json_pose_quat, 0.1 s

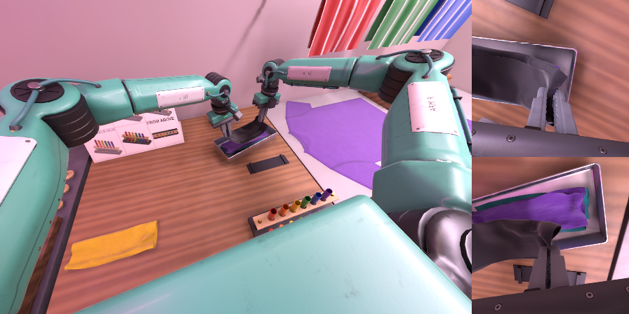R 655 -350 964, -3 13 -99, 18 -97 -14, 3. L 613 -167 968, 3 -12 -99, -18 98 -12, 10. Base. Camera 129 -29 1417, 60 -22 -77, -35 -94 0
{"right": {"position": [0.655, -0.350, 0.964], "rotation": [0.068, -0.993, -0.092, 0.008], "gripper": 0.003}, "left": {"position": [0.613, -0.167, 0.968], "rotation": [0.008, -0.093, 0.994, -0.060], "gripper": 0.010}, "base": [0.000, 0.000, 0.000]}

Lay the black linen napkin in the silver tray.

{"right": {"position": [0.675, -0.370, 0.956], "rotation": [0.067, -0.993, -0.100, 0.005], "gripper": 0.005}, "left": {"position": [0.629, -0.188, 0.962], "rotation": [0.011, -0.102, 0.993, -0.061], "gripper": 0.009}}
